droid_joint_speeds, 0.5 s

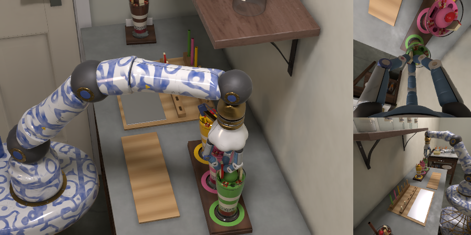R joints 33 33 8 55 -1 95 -23, 524 -241 1046, -1 7 -100, 100 -5 -2, 6, tips 0 -14 148, 8 5 148, -9 4 146. Torso joints 424. Base. Camera 207 -1151 2053, 16 73 -67, 98 -21 0

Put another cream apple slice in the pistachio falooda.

[0.01, 0.02, 0.01, -0.02, 0.01, 0.03, -0.04, 1.00, 0.000, 0.000, 0.000, 0.000, 0.000, 0.000, 0.000, 0.000, 0.000, 0.000, 0.000, 0.000, 0.000]
